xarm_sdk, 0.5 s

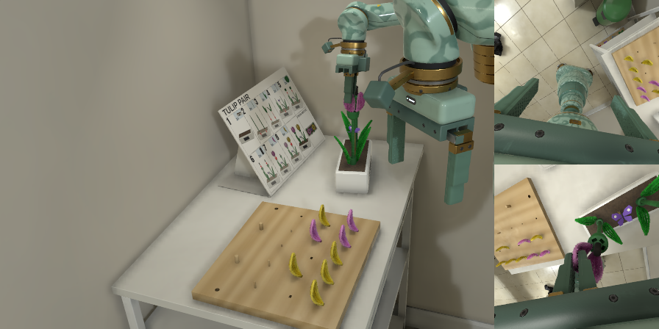R 169 -623 290, 17 15 -97, -76 -60 -23, 7. L 446 64 471, 0 0 -100, 0 -100 0, 110. Base. Camera 826 552 817, -25 -85 -47, -94 33 -10
right.set_servo_cartesian([168.9, -623.1, 289.7, -166.9, 0.5, -51.6])
right.set_gripper_position(57)
left.set_servo_cartesian([445.5, 64.0, 470.9, 180.0, 0.1, 0.1])
left.set_gripper_position(850)
base.move(0.0, 0.0, 0.0)

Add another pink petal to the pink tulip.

right.set_servo_cartesian([168.7, -623.1, 289.3, -166.9, 0.5, -51.6])
right.set_gripper_position(173)
left.set_servo_cartesian([445.4, 63.9, 470.9, 180.0, 0.1, 0.1])
